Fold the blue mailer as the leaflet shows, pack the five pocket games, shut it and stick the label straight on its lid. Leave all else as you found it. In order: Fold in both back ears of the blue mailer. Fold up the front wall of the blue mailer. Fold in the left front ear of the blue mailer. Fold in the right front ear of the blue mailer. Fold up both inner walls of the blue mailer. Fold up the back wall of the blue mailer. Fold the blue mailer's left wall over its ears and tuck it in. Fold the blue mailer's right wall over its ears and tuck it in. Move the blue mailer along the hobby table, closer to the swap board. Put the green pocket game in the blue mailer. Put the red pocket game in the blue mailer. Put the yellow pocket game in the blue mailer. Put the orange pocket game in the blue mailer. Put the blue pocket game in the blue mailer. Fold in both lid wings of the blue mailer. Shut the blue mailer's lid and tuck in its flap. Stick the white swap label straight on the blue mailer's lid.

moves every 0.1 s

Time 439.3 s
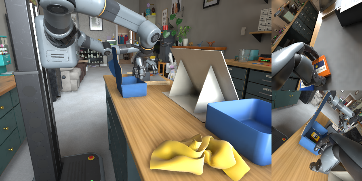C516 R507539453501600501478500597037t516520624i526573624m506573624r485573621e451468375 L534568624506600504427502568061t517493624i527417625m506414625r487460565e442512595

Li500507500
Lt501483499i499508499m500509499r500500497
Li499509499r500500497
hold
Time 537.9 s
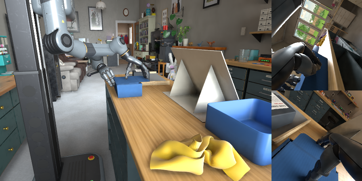C516 R502551505501600500598499522096t517487622i529606623m506609624r482607621e425499427 L466560494555577468480550584000t516455622i524449625m506453623r486457557e365493563

hold
Rm500494501 Lt506469482
Rm500494501
Rm500494502
Rm500493502
hold
hold
Rm500493501
hold
Rm500492501
hold
hold
hold
Rm500492501
hold
hold
hold
Rm500491501
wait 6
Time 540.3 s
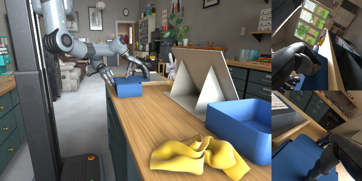C516 R502551505502600500597498522096t517487622i529606623m506607624r482607621e425499427 L465560494555577468480550584000t516455622i524449625m506453623r486457557e365493563

R500500500500500502500t500504501i499495501m500497500r500495500
R501501501499500505500m500499500
R502502501498501508500t500504501
R504504501498501510500i500499501m500493501r500498500
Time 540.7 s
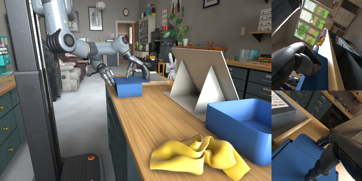C516 R503551505493600499597507522096t517492623i529601624m506608624r482602621e427499429 L465559494556577468480550584000t516455622i524449625m506453623r486457557e365493563

R504505501497500512500i500499501m500491501e521498505
R502506501497500513500m500490501e527496501
R500505500497500513500m500490500e521496504
R498505500497500512500m500489501e513498508
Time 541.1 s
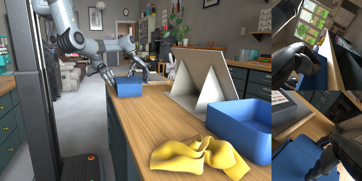C516 R504552506476597495595524521095t517492623i528600625m506606624r483601621e436498431 L466560494555577468480550584000t516455622i524449625m506453623r486457557e365493563

R496504499497500511500e511498506
R495503499498500509500m500488501e511497503 L500500500
R495501498498500507500m500487500e507498501
R494500498498500506500m500486500
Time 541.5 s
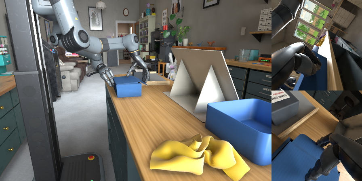C516 R502552505466594493592534521095t517492623i529601625m506607624r483601621e441497432 L465560494555577467480550584000t516455622i524449625m506453623r486457557e365493563

R493498498m500485500
R491497498i500499500m500483501
R490496498500500500500m500481501
R490496498500500499500i500498500m500480501
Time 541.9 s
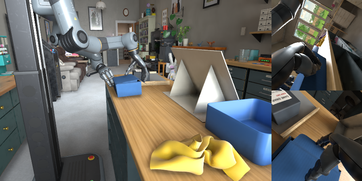C516 R500550505466594493591534521095t517492623i529601625m506606624r483601621e440497431 L464560493555577467480550584000t516455622i524449625m506453623r486457557e364493563

R492498498i500498500m500480501
Rm500481500r500500499
Rm500486500
Rm500491500
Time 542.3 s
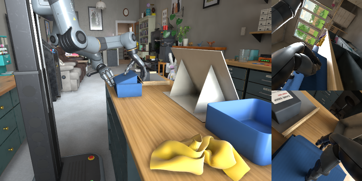C516 R499550505466594492591535521089t517492623i528600625m506594625r483601621e439498431 L465560494555577467480550584000t516455622i524449625m506453623r486457557e365493563

Ri500501500m500493500
Rm500495500
Rt500501500m500497500r500500501
Rm500498500
Rt499502500m500499500
Rm500500501
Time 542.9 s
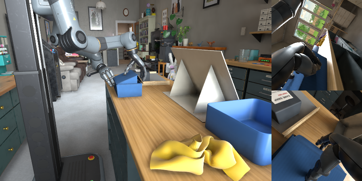C516 R499550505466594492591535521089t517492623i529601625m506595624r483601621e439498431 L465560494555577468480550584000t516455622i524449625m506453623r486457557e365493563

Rm500501501
Rm500501500
Rt500500501m500501500
Rt501499500
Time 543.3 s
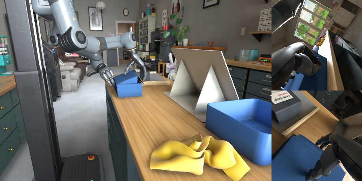C516 R499550505466594492591535521090t516493623i529601624m506599625r483601621e438498431 L465560494555577468480550584000t516455622i524449625m506453623r486457557e365493563

Rm500500501
Rm500499500
Rm500499500
hold
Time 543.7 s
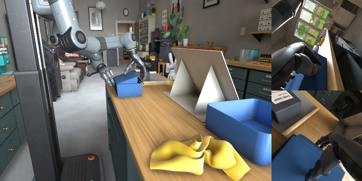C516 R499550505466594492592535521092t517493623i529601624m506601625r483601621e438498431 L465560494555577468480550584000t516455622i524449625m506453623r486457557e365493563

Rm500499500
hold
hold
Ri500499501
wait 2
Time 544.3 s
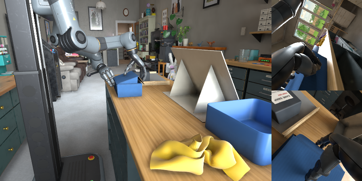C516 R499550505466594492592535521093t517493623i529602625m506602625r483601621e438498431 L465560494555577468480550584000t516455622i524449625m506453623r486457557e365493563

Ri500498500m500498500
R500501500500500500500
Ri500498500
hold
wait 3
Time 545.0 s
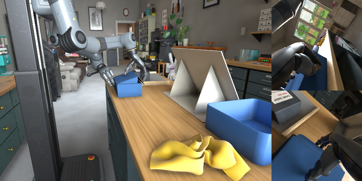C516 R499550505467594492592534521092t517493623i529601625m506601624r483601621e438498431 L465560494555577468480550584000t516455622i524449625m506453623r486457557e365493563

R495497499500500498500
R491494499501500497500
R490495499501500496500
R490496498501500495500i500497501
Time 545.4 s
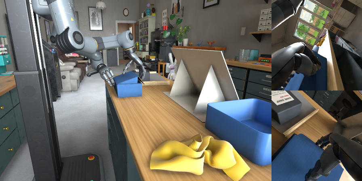C516 R496548504471595493593530521093t517493623i529602624m506602624r483601621e435498429 L465560494555577468480550584000t516455622i524449625m506453623r486457557e365493563

R490498498501500495500m500497501
R490499498501500495500
R489501498501500495500
R490502498501500496500i500496501
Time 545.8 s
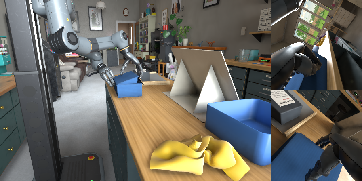C516 R493547504479598495595521522094t517493623i529602624m506603625r483601621e431498425 L465560494555577467480550584000t516455622i524449625m506453623r486457557e365493563

R493502498i500495501m500495501
R496501499r500499500
Rm500494500
Ri499494501m500493500
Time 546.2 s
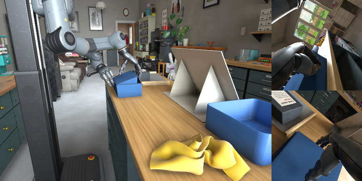C516 R492548503481598496596519522094t517493623i529602624m506603625r482602621e429498424 L465560494555577467480550584000t516455622i524449625m506453623r486457557e365493563

hold
Rr500499500
Ri499494502m500493501
hold
hold
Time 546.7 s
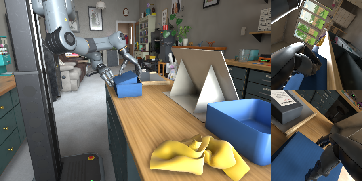C516 R492548503481598496596519522093t517493623i529602625m506602624r483601621e429498424 L465560494555577467480550584000t516455622i524449625m506453623r486457557e364493563

hold
Ri499493501m500493500
Rm500492500
hold
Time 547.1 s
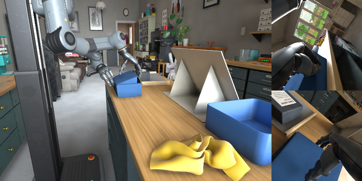C516 R492548503481598496596519522092t517493623i529601624m506601624r483601621e429498424 L465560493555577467480550584000t516455622i524449625m506453623r486457557e364493563

hold
Ri499494502
hold
Rm500493501
hold
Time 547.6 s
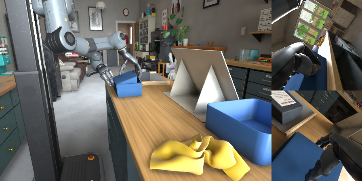C516 R492548503481598496596519522092t517493623i529601625m506601624r483601621e429498424 L465560493555577467480550584000t516455622i524449625m506453623r486457557e364493563

hold
hold
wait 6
Ri499494501
hold
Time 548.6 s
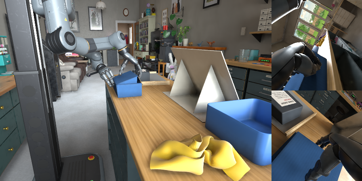C516 R492548503481598496596519522092t517493623i529601625m506601625r483601621e429498424 L465560493555577467480550584000t516455622i524449625m506453623r486457557e364493563

hold
hold
hold
R503504501499499502500
R508507502499498505500
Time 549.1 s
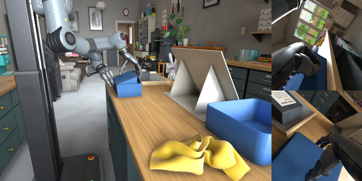C516 R493548504481598495595520522091t517493623i528600625m506600625r483601621e430498424 L465560494555577467480550584000t516455622i524449625m506453623r486457557e365493563

R512507503498499511500
R513507503496500516500
R512506503496500517500i500498500m500498500
R509505503496500517500i500499500m500499500e529494515
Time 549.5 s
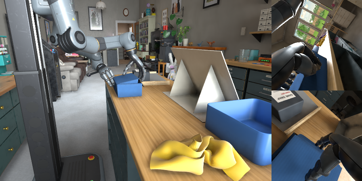C516 R497550505465593492591536522087t517493623i528596626m506596625r483601621e439498432 L465560494555577467480550584000t516455622i524449625m506453623r486457557e365493563

R505504502496500515500i500501500m500501501e529492508
R501504500497500512500i500502500m500501501e520493507
R499504499i500502500
R498503499499500503500i500502500m500501500
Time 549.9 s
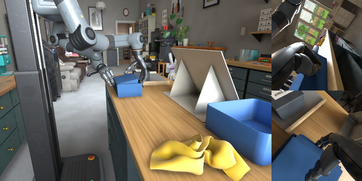C516 R499551505449585488583553520090t517492623i528599625m506599625r483601621e448495435 L465560494555577467480550584000t516455622i524449625m506453623r486457557e365493563

hold
Ri500501500
hold
hold
R499502500i500500499
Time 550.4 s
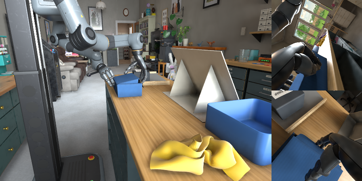C516 R499551505448585487582553520092t517493623i529601625m506601625r483601621e448495435 L465560494555577467480550584000t516455622i524449625m506453623r486457557e365493563

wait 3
Rm500499500
hold
hold
Ri500500501
Ri500499501
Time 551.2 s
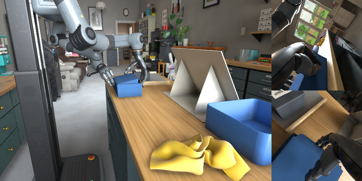C516 R498551505448585487582553520092t517493623i529602624m506601624r483601621e448495435 L465560494555577467480550584000t516455622i524449625m506453623r486457557e365493563

hold
hold
Rm500499501
hold
hold
Ri500498500
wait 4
Ri500499501
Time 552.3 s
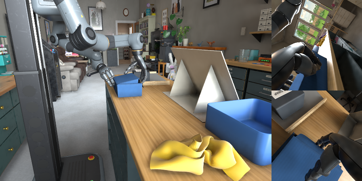C516 R499551505448585487582553520092t517493623i529601624m506602625r483601621e448495435 L465560494555577467480550584000t516455622i524449625m506453623r486457557e365493563

Rm500498500
hold
hold
Ri500498500
hold
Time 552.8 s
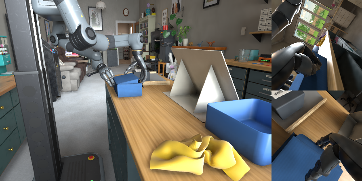C516 R499551505448585487582553520092t517493623i529601625m506601624r483601621e448495435 L465560494555577467480550584000t516455622i524449625m506453623r486457557e365493563

R498502500500500499500t500496499i500503499m500502500r500504500
R497503499501500495500t500494499i501505499m500505501r499506500
R496504499502499491500t500495499i501506499m500507501
R496504499503499490500i500504499
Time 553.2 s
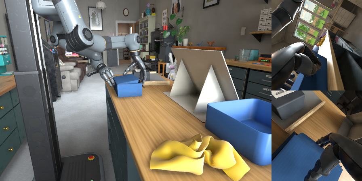C516 R498552505457589489587545522096t517487622i529606623m506608625r482607621e445496432 L465560494555577468480550584000t516455622i524449625m506453623r486457557e365493563

R499504500502500493500i500501500m500503500
R504505501500500500500m500501500
R507506502499500506500i500499500
R507505502498500508500m500499500
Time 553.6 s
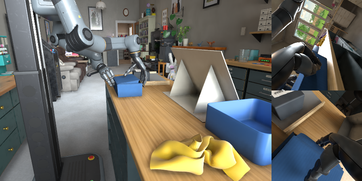C516 R499554505457590489587544522096t517487622i529606624m506610625r482607621e445496432 L465560494556577468480550584000t516455622i524449625m506453623r486457557e365493563

R504504501498500508500m500498500
R500504500499500507500
R497503499499500505500i500503499
hold
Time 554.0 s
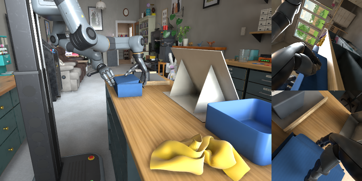C516 R500555505449585487582553521096t517487622i529605624m506608625r482607621e448495435 L466560494556577468480550584000t516455622i524449625m506453623r486457557e365493563

Ri500503499m500499500
Ri500502499
Rm500498500
hold
Rm500497500
hold
hold
hold
hold
Rm500497501
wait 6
Rm500497501
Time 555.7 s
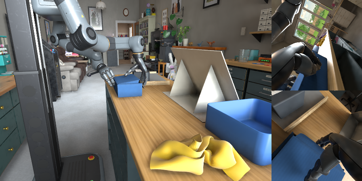C516 R500555505449585487582553521096t517487622i529606624m506607625r482607621e448495435 L466560494555577468480550584000t516455622i524449625m506453623r486457557e365493563

hold
hold
Rm500496501
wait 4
Ri500502498
Ri500503498m500497500
hold
Ri500504498
hold
R499501500i501505498
R500502501499500503500i501505497e507498502
R501502501498500506500e513495504
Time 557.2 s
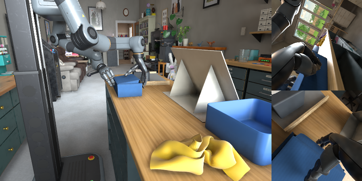C516 R500555506446583486581555521096t517487622i529608623m506607624r482607621e449494436 L465560494556577468480550584000t516455622i524449625m506453623r486457557e365493563

R500502501498500506500i500501499
R498501500i500499500
R496499499501500498500
R494496499502500494500
